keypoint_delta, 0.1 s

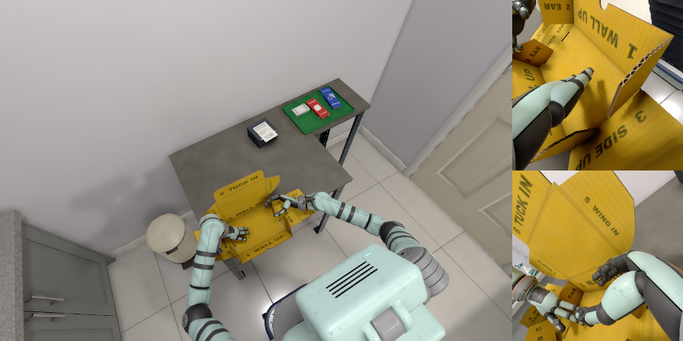R -5 961 402, -80 2 -60, -59 16 79, 45, tips 13 10 104, 18 68 105, 5 68 105. L -182 1031 298, -29 94 -16, -82 -33 -47, 25, tips 47 -87 62, 23 -120 81, 3 -129 86. Base. Camera 1852, -6 85 53, 100 7 0

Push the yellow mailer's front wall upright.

R503507494502492497498504502t500500500i500500500m497500500 L502499503498497497484495488t500500500i500500500m501516513 B500500500
